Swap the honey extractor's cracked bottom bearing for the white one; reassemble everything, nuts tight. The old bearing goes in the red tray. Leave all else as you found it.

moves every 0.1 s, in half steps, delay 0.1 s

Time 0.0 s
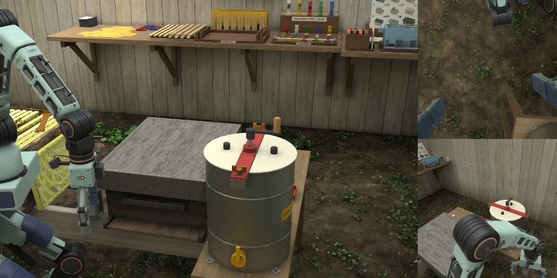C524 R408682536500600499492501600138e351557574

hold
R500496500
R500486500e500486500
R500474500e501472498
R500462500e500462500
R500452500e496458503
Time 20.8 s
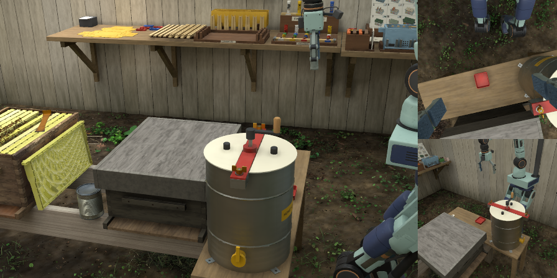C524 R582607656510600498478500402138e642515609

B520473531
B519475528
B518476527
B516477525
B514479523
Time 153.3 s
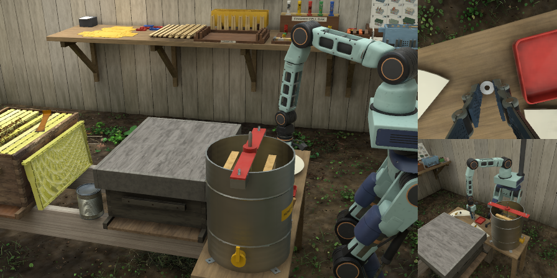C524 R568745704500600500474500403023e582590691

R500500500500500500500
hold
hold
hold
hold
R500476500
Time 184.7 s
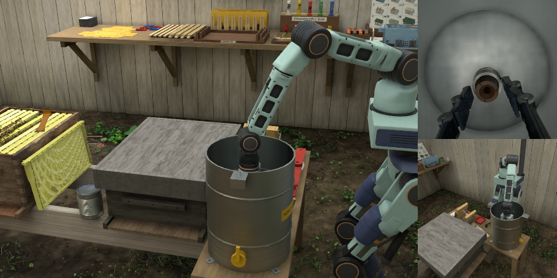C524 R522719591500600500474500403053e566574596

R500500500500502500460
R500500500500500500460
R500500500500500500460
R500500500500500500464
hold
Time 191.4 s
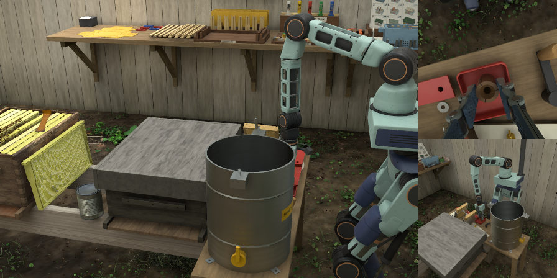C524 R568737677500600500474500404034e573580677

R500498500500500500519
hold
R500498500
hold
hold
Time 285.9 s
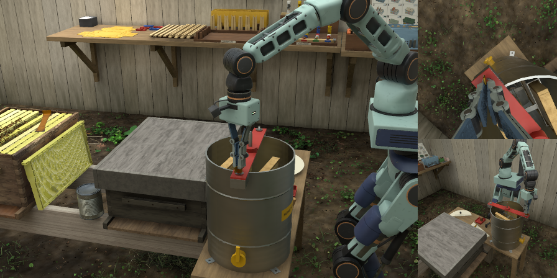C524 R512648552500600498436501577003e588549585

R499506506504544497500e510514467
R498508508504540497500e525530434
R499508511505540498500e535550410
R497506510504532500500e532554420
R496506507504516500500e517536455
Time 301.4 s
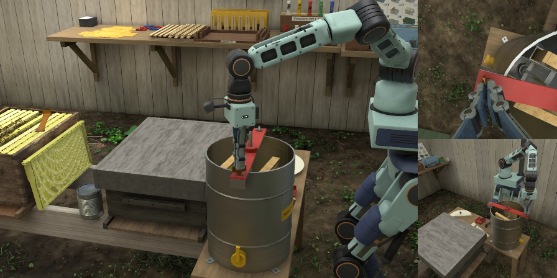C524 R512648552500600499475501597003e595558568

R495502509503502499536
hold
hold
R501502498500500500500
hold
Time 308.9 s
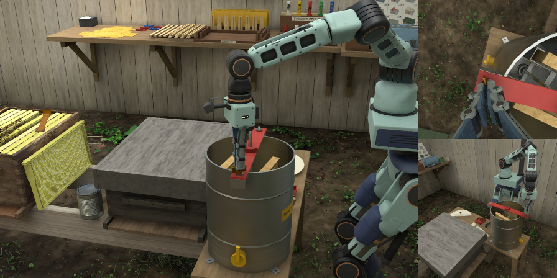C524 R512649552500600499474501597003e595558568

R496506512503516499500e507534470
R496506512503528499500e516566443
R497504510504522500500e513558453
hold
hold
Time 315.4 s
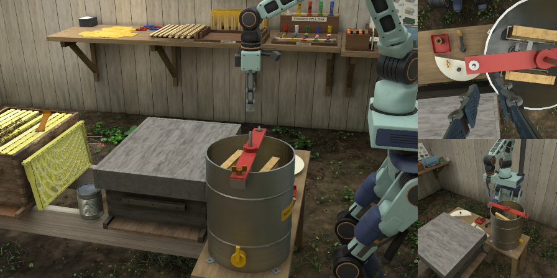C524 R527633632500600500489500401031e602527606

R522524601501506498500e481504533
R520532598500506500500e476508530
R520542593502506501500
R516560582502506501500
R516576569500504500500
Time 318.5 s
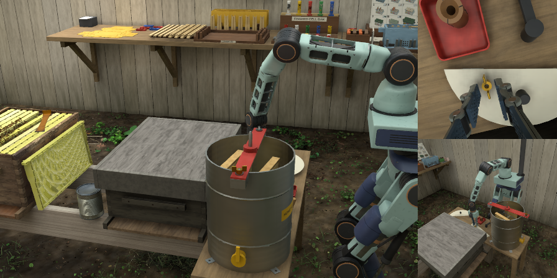C524 R536738681500600500474500403028e558591648

hold
hold
R500500500500500500472
hold
hold
hold
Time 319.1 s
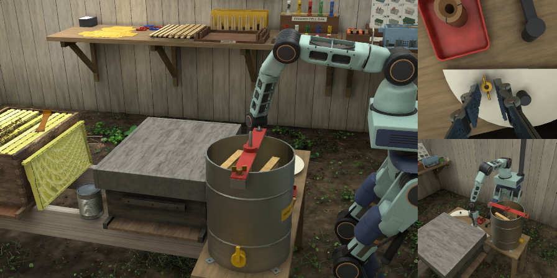C524 R536738681500600500474500403017e558591648

hold
hold
hold
hold
hold
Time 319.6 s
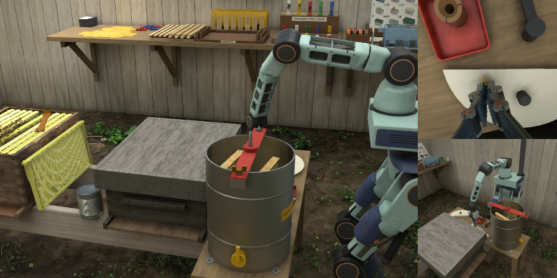C524 R536738681500600500474500403003e558591648

hold
R500476500
R500448500500498500500
R498420499500484500500e510434480
R499406497500468500500e516422477
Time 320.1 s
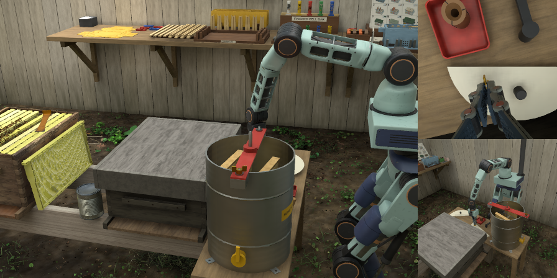C524 R536728681500600500479500402003e560582646

R499396497500444500500
R498398495498424499500
R498402495499414497500
R499408493499408497500
R497410492498406499500
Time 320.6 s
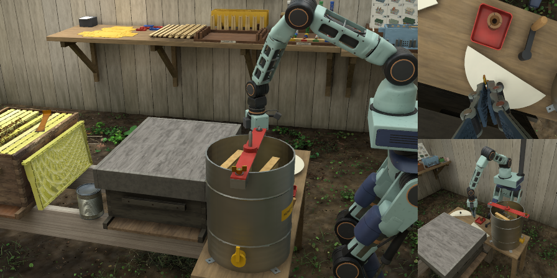C524 R536698679500600500555500416003e569558644

R498408490498404499500e547430500
R498408490500406500500e547434495
R499410484500404500500e551438497
R498410481498404499500e555442499
R498412477498406499500e556448500
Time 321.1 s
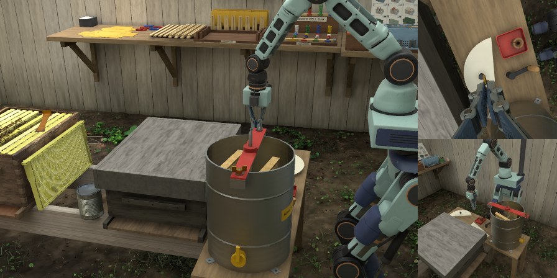C524 R536673675500600500600500491003e584540644

R496414473498406499500e557452498
R496414469500406500500e556456495
R498416465499406502500e555458494
R498418461497404501500e554464492
R499420459498406499500
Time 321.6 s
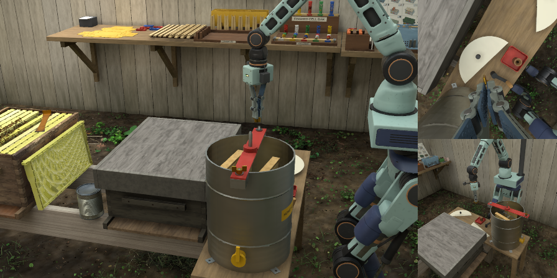C524 R536650666499600500569500573003e599528642

R498424456498408499500
R500442462498426499500e541482521
R499462468498446499500e534492551
R496470473498456499500e533502567
R497478458497454501500e526510572
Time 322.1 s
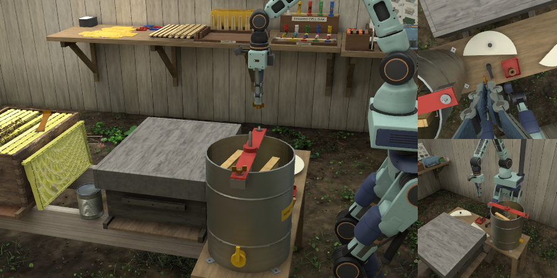C524 R536638657501600501520499598003e610524650

R498486438497448501500e517516572
R496490424499446502500e506522566
R496492412499454502500e493520539
R496494408497464501500e484514514
R497498422497478501500e480512508
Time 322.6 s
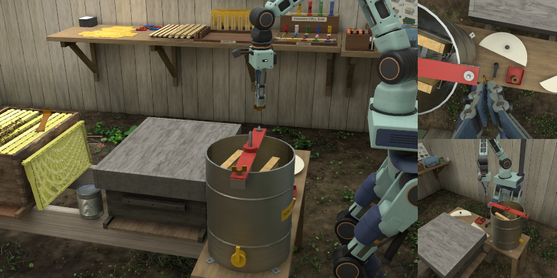C524 R535635638500600501477499597003e611528662

R499500450e483512511
R500500478e491508509
R502500492498500499500
R501500498
hold
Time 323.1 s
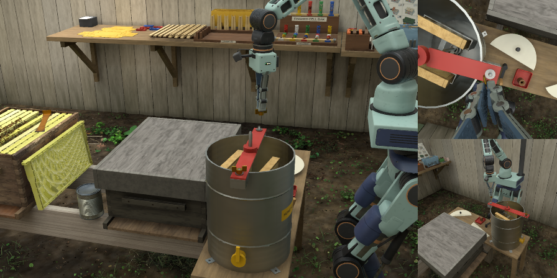C524 R535635631500600500474500596003e609530664

R499504502
R494518508e488516519
R489532512e479528532
R491538509e480526526
R497534501
R501526498
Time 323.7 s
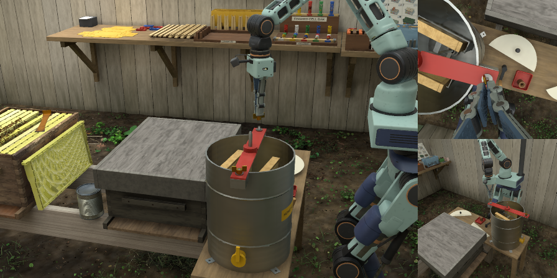C524 R534642633501600500474500597003e604535669

R502522501
R502520501
R500516500
R500510500
hold
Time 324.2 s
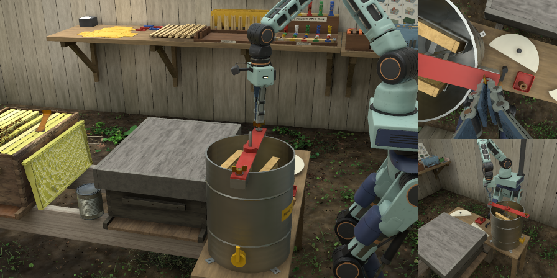C524 R534648633500600500474500597003e602537669

hold
hold
hold
R498500499500548500500
R498502499500594500500
R500502500501612498500
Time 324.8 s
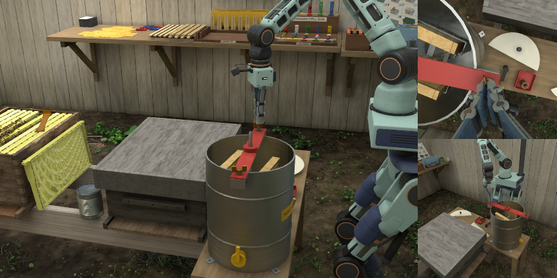C524 R534648632500600500508500600003e602534665

R497500501501614498500
R499502502501614498500
R499502502501614498500
R499502502501614498500
R499502502501614498500
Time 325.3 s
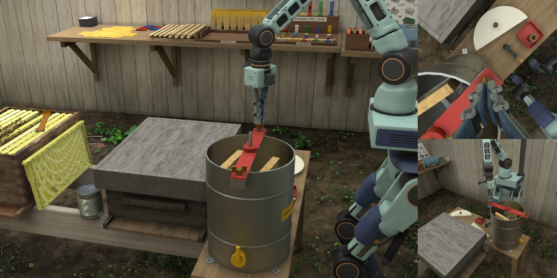C524 R534648632500600500591501540003e603529654

R498502504501614498500
R500502504501614498500
R500502504501614498500
R500504504501614498500
R501504503501614498500e498496479
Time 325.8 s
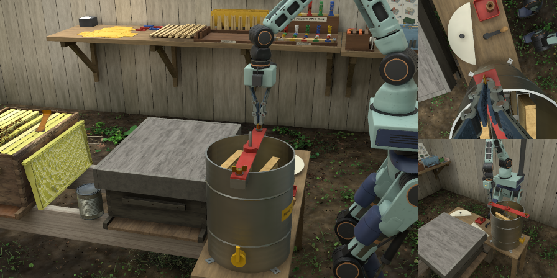C524 R534648632500600500586500448003e603526645

R501504503501616498500
R501504503501616498500
R501504503502614496500
R503504504502612496500
R503504504501614498500
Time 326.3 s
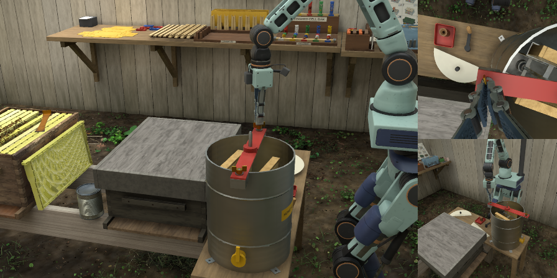C524 R534648632499600500495500400003e603525638

R503504504501614498500
R501504503499616497500
R501504503499614497500
R501504503501614498500
R501504503501614498500
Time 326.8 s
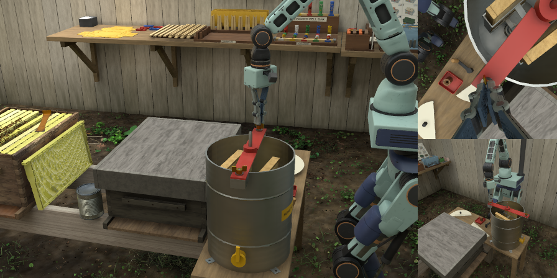C524 R534648632499600500410499456003e603524631

R501504503501616498500
R501504503501616498500
R500504504501614498500e496502487
R500504504501614498500
R500504504501616498500
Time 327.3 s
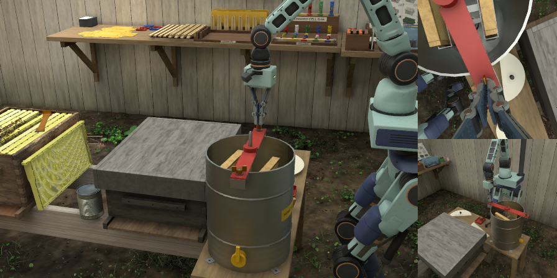C524 R534648632500600499425501567003e602525626

R500504504503614499500
R500504504503608499500
R500504504503588499500
R499506506503562499500
R501506507502550496500e490512450
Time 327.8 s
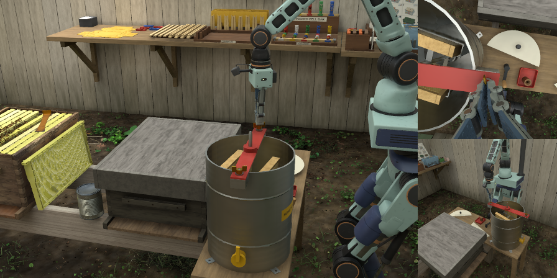C524 R534648632499600499498501600003e602525620

R501506507502550496500e485524411
R500506509504542497500e485528407
R500504509505522498500e489520443
Re494508477
hold
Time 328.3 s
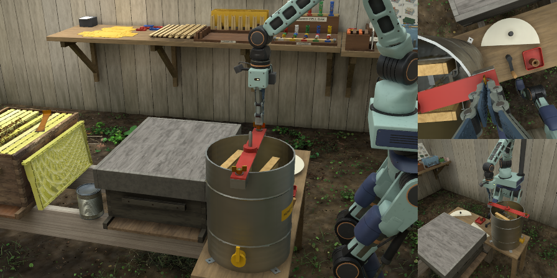C524 R534648631500600499531501595003e600529605

hold
R500504509502500501536
hold
hold
R503502499501498498500
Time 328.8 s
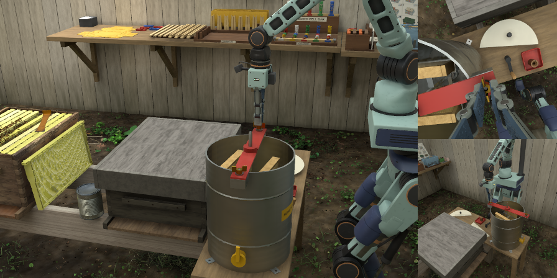C524 R533648633499600499531501595025e600529605

R501502498
hold
R500500500500482500510
R500500500500436500500
R500500500500396500500
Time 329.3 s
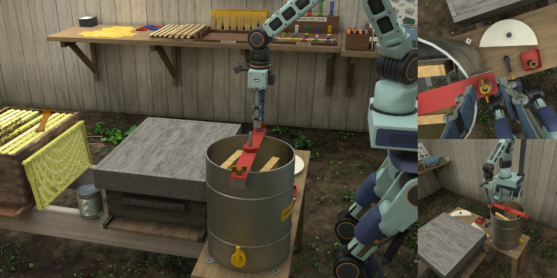C524 R534648632500600500520500598044e600529607

R500500500498382499500
R500500500498382499500
R500500500498380499500
R501500498497382501500
R500500500497380501500
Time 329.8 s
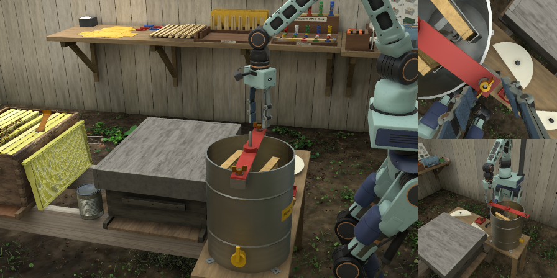C524 R534649632500600500421500562052e601526616

R500500500500380500500
R498500499500380500500
R501500498498382499500
R500500500498384499500
R500500500497382501500
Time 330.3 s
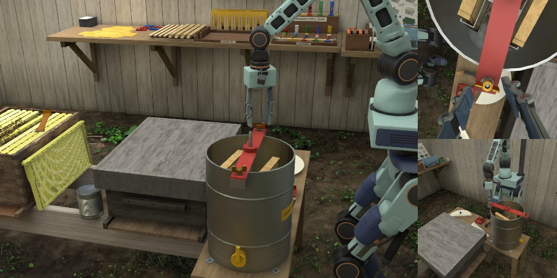C524 R534649632500600500410500456052e602525623

R500500500497382501500
R500500500500380500500
R500500500500382500500
R501498498497382501500
R500498500497380501500
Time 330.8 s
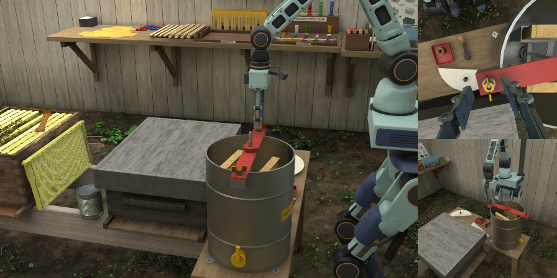C524 R534649632500600500500500400052e602525630

R500500500500382500500
R500502500500380500500
R500500500499380502500e501502516
R500500500499382502500
R499500497500382500500
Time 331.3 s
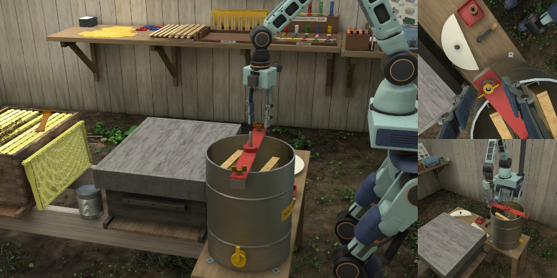C524 R534648633500600500590500457052e603525636

R500500500500382500500
R500500500498380499490
R500500500497380501500
R498500499499382502474
R500498500499382502500
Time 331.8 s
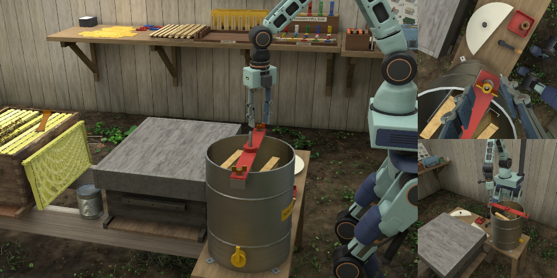C524 R534649633500600500570500571035e603526643

R501498498499400502465
R500500500500446500500
R500502500500484500500
hold
hold
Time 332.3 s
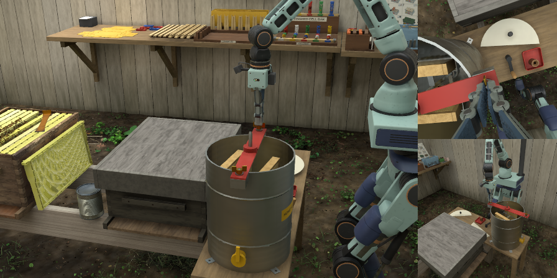C524 R534648632500600500530500595003e603527647

hold
R501500503500520500500
R501500503501566498500
R501502503501604498500
R501502503501618498500
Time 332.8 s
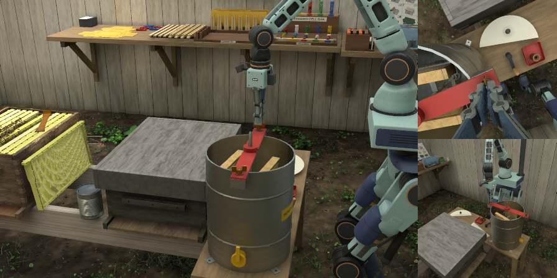C524 R534648632500600500567500574003e603526644

R501502503501620498500
R501502503501622498500
R501502503501622498500
R501502503501620498500
R501502503501622498500
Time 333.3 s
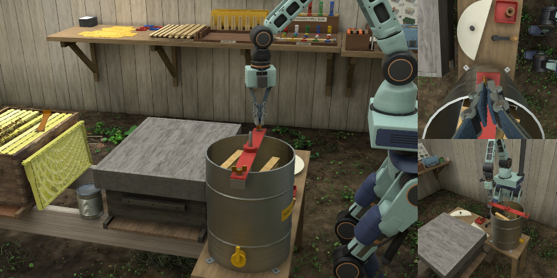C524 R534648632500600500596500472003e603525636

R501502503501622498500
R500502504501620498500
R500502504501622498500
R500502504502622496500
R500502504502622496500
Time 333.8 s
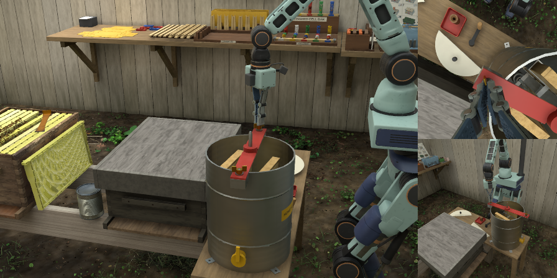C524 R534648632500600499517499401003e602525630

R500502504504622497500
R500502504503622499500
R499502506501622498500
R501502507501622498500
R501502507501620498500
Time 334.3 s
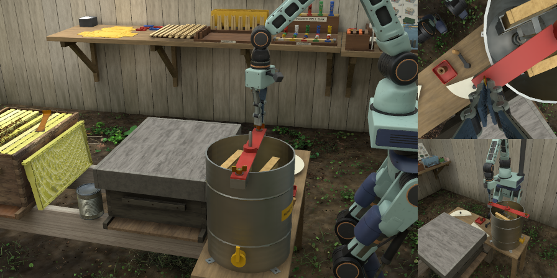C524 R534648632500600499425499434003e602525623

R501502507503620499500
R501502507503622499500
R501502507503622499500
R501502507503622499500
R501502507503622499500
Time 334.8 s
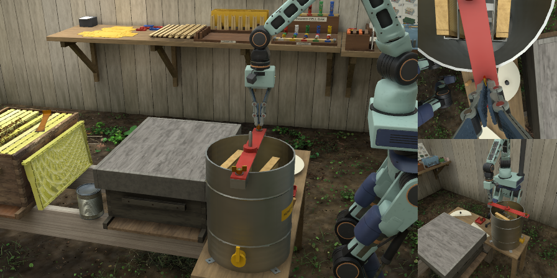C524 R534648632500600499408500539003e601526617

R501502507503622499500
R503502508504622497500
R503502508504620497500
R503502508504620497500e491516452
R502502510504604497500e489524443
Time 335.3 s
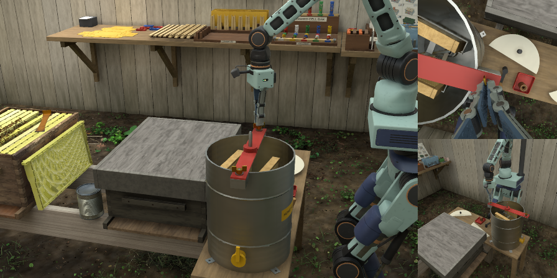C524 R534648631499600499495501600003e601528607

R503502508504556497500e491518460
R503502508504518497500
hold
hold
R502502510501500498536
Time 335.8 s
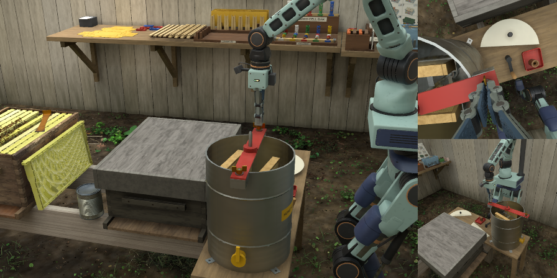C524 R534649631500600499530501595003e600530602

hold
R501502507
hold
hold
hold
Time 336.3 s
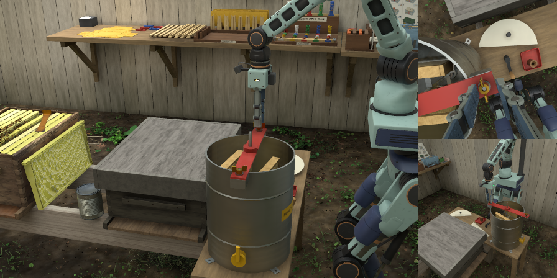C524 R534649632500600500530500595042e599530602

R500500500500482500510
R500500500500436500500
R500500500500398500500
R500500500498382499500
R501500498498382499500
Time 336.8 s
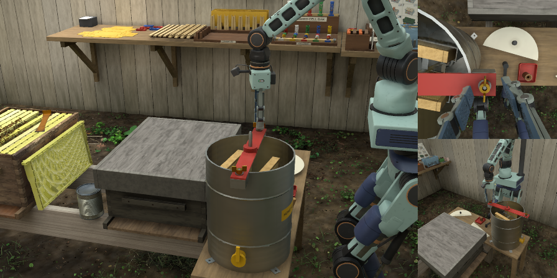C524 R534649632500600500477500597052e600528608

R498498499497382501500
R500500500497380501500
R500500500498380499500
R501500498500380500500
R501500498499382502500
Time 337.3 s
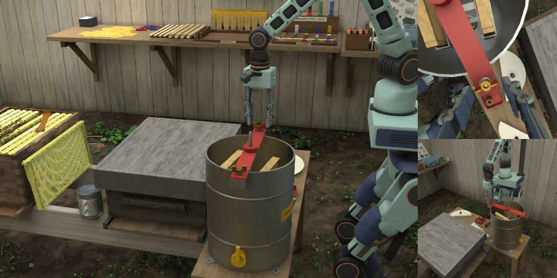C524 R534649632500600500402500521052e601526617

R500500500498382499500
R500500500498382499500
R500500500498380499500
R500500500498380499500
R500500500497380501500
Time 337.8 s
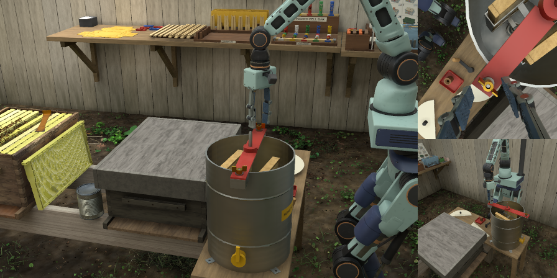C524 R534649633500600500438500421052e602525625

R500500500499380502500
R500498500499382502500e502498514
R499500497500382500500
R499502497500380500500
R500500500500382500500
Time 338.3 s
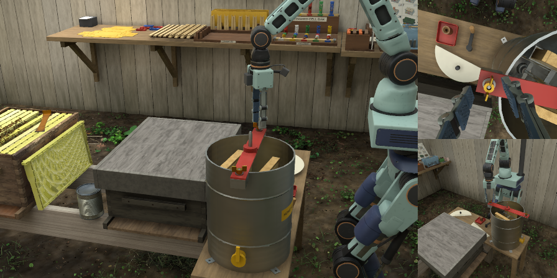C524 R534649632500600500544500410052e602525630

R502498501498382499500
R500500500498382499500
R500500500497382501500
R500500500499380502500
R500500500499380502490
